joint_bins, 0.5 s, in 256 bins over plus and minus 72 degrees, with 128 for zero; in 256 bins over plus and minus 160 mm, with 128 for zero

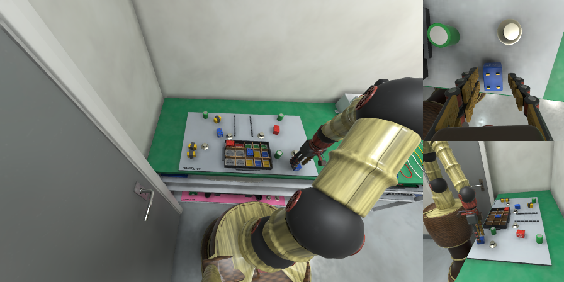R joints 48 8 41 100 0 31 -46, 352 -354 915, 0 0 -100, -4 -100 0, 52. Torso joints 258. Base. Camera 45 175 1736, 54 -9 -84, -16 -99 0

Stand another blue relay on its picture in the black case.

128 129 128 127 128 128 128 53 128 128 128 128
